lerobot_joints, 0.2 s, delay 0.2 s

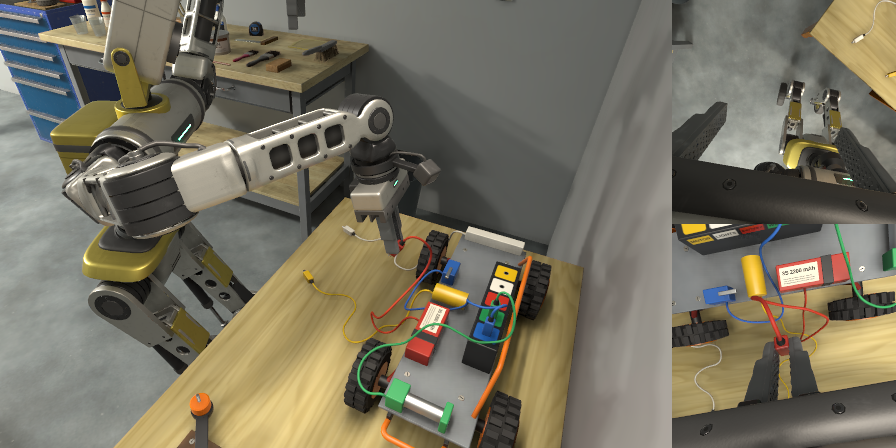R joints 123 42 -112 85 -80 86 -121, 539 -265 219, 26 -10 -96, -35 -94 0, 12. L joints -9 146 45 83 147 -113 34, 321 244 440, 0 0 -100, 0 -100 0, 110. Torso joints 376. Base. Camera 488 -811 669, -6 79 -61, 100 7 0
{"right_j1.pos": 123.3, "right_j2.pos": 42.3, "right_j3.pos": -111.9, "right_j4.pos": 84.6, "right_j5.pos": -80.1, "right_j6.pos": 85.6, "right_j7.pos": -120.8, "right_grip.pos": 11, "left_j1.pos": -8.5, "left_j2.pos": 145.7, "left_j3.pos": 45.5, "left_j4.pos": 82.7, "left_j5.pos": 147.2, "left_j6.pos": -113.3, "left_j7.pos": 33.9, "left_grip.pos": 100, "t1.pos": 376.4, "forward.pos": 0.0, "left.pos": 0.0, "turn_left.pos": 0.0}

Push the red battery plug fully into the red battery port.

{"right_j1.pos": 118.8, "right_j2.pos": 35.8, "right_j3.pos": -113.2, "right_j4.pos": 72.0, "right_j5.pos": -94.4, "right_j6.pos": 73.4, "right_j7.pos": -121.5, "right_grip.pos": 0, "left_j1.pos": -8.5, "left_j2.pos": 145.7, "left_j3.pos": 45.5, "left_j4.pos": 82.7, "left_j5.pos": 147.3, "left_j6.pos": -113.3, "left_j7.pos": 33.9, "left_grip.pos": 100, "t1.pos": 376.4, "forward.pos": -0.1, "left.pos": 0.0, "turn_left.pos": 0.0}
